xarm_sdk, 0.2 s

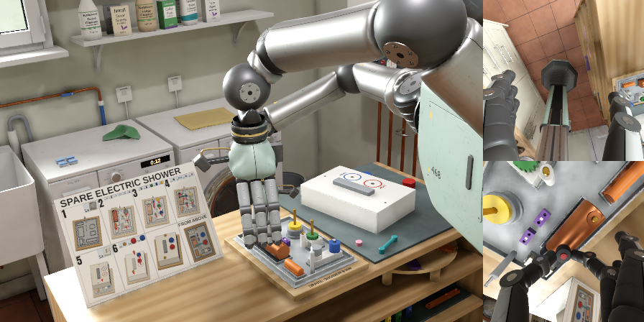R 373 -577 99, 1 4 -100, 37 93 4, 17, tips 0 -18 144, 23 78 145, 0 17 145, -23 81 144. L 484 -29 439, 0 0 -100, 0 -100 0, 126, tips 0 76 145, 23 -74 147, 0 -74 147, -23 -74 147. Base. Camera 604 825 903, -11 -92 -38, -99 15 -6
right.set_servo_cartesian([373.2, -577.2, 99.4, 177.7, -0.2, 158.5])
right.set_gripper_position(117)
right.move_thumb(0.0, -18.3, 144.1)
right.move_index(23.0, 77.7, 145.2)
right.move_middle(0.0, 16.7, 145.4)
right.move_ring(-23.0, 80.9, 144.3)
left.set_servo_cartesian([484.0, -28.5, 438.7, -179.9, 0.1, 0.0])
left.set_gripper_position(850)
left.move_thumb(0.0, 75.8, 144.9)
left.move_index(23.0, -74.1, 146.5)
left.move_middle(0.0, -74.1, 146.5)
left.move_ring(-23.0, -74.1, 146.5)
base.move(0.0, 0.0, 0.0)

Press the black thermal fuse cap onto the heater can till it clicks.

right.set_servo_cartesian([372.9, -576.7, 98.2, 177.7, -0.2, 158.5])
right.set_gripper_position(17)
right.move_thumb(0.0, 0.5, 136.4)
right.move_index(23.0, 78.5, 144.6)
right.move_middle(0.0, -11.6, 132.1)
right.move_ring(-23.0, 80.8, 144.4)
left.set_servo_cartesian([483.8, -28.7, 438.7, -179.8, 0.0, 0.0])
